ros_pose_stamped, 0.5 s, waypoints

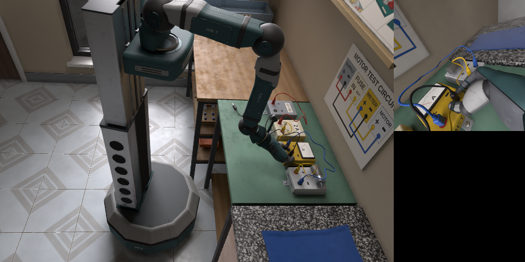R 617 -38 854, 66 50 -55, 48 -85 -20, 13, tips 15 26 124, 16 64 125, 7 43 72. Base. Camera 303 -863 1762, -7 68 -73, 98 19 8
pose: {position: {x: 0.6173, y: -0.0381, z: 0.8543}, orientation: {x: -0.862, y: -0.180, z: -0.428, w: 0.203}}
gripper: {position: 0.0131}
thumb: {thumb_x: 0.0154, thumb_y: 0.0256, thumb_z: 0.1243}
index: {index_x: 0.0158, index_y: 0.0643, index_z: 0.1247}
middle: {middle_x: 0.0067, middle_y: 0.0431, middle_z: 0.0721}
base: {forward: 0.0000, left: 0.0000, turn_left: 0.000}

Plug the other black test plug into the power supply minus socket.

pose: {position: {x: 0.5932, y: -0.0533, z: 0.8729}, orientation: {x: -0.870, y: -0.170, z: -0.420, w: 0.196}}
gripper: {position: 0.0164}
thumb: {thumb_x: 0.0153, thumb_y: 0.0264, thumb_z: 0.1245}
index: {index_x: 0.0137, index_y: 0.0734, index_z: 0.1256}
middle: {middle_x: 0.0057, middle_y: 0.0431, middle_z: 0.0737}
